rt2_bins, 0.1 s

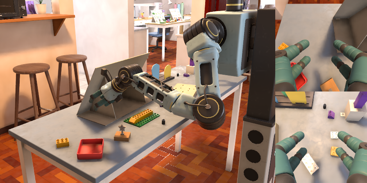R 421 -574 937, 74 7 -67, 9 -100 0, 61, tips 19 -39 131, 19 39 131, -19 38 131, -19 -38 131. L 447 400 948, 75 1 -66, 1 -100 -1, 44, tips 19 30 131, 19 -30 131, -19 -30 131, -19 30 132. Base. Camera -325 1104 1353, 60 -73 -33, -78 -63 -1

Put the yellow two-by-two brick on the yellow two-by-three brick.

0 131 119 117 128 125 120 115 128 128 128 128 128 128 128 128 128 128 128 128 128 128 128 128 128 128 156 128 128 128 128 128 128 128 128 128 128 128 128 128 128 128
